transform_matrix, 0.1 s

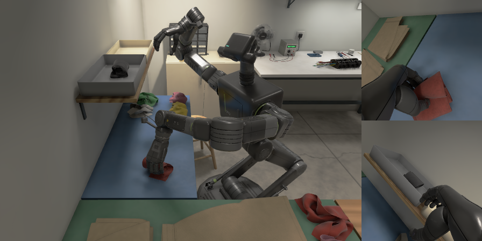R 347 -301 1221, 39 1 -92, 92 1 39, 62, tips 15 8 124, 21 85 125, 4 85 125, -12 86 121, -27 88 110. L 527 67 838, -14 -12 -98, -76 -62 18, 24, tips 15 -28 125, 21 -66 125, 4 -67 125, -13 -67 122, -28 -68 109. Base. Camera 702 760 1538, -32 -77 -55, -92 39 0
right matrix: -0.011 0.922 0.388 0.347 1.000 0.008 0.008 -0.301 0.004 0.388 -0.922 1.221; gripper: 0.062; thumb: 0.015 0.008 0.124; index: 0.021 0.085 0.125; middle: 0.004 0.085 0.125; ring: -0.012 0.086 0.121; little: -0.027 0.088 0.110
left matrix: 0.635 -0.760 -0.141 0.527 -0.773 -0.624 -0.119 0.067 0.002 0.184 -0.983 0.838; gripper: 0.024; thumb: 0.015 -0.028 0.125; index: 0.021 -0.066 0.125; middle: 0.004 -0.067 0.125; ring: -0.013 -0.067 0.122; little: -0.028 -0.068 0.109
base: 0.000 0.000 0.000

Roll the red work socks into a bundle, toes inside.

right index: 0.021 0.086 0.125; middle: 0.004 0.086 0.125; little: -0.027 0.089 0.109
left matrix: 0.634 -0.771 -0.054 0.531 -0.773 -0.633 -0.041 0.070 -0.002 0.068 -0.998 0.838; gripper: 0.031; thumb: 0.015 -0.022 0.124; index: 0.021 -0.069 0.125; middle: 0.005 -0.070 0.125; ring: -0.013 -0.070 0.122; little: -0.027 -0.072 0.109
